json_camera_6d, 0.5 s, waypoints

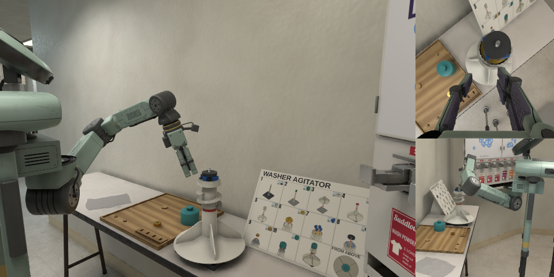R -66 105 974, 34 91 22, 20 15 -97, 48. Base. Camera 1305, 0 -99 -16
{"arm": {"position": [-0.066, 0.105, 0.974], "rotation": [0.918, -0.374, 0.133, 0.202, 0.153, -0.967], "gripper": 0.048}, "base": [0.000, 0.000, 0.000]}

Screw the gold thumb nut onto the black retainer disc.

{"arm": {"position": [-0.142, 0.199, 1.059], "rotation": [0.722, -0.241, 0.648, 0.684, 0.110, -0.721], "gripper": 0.048}, "base": [0.000, 0.000, 0.000]}
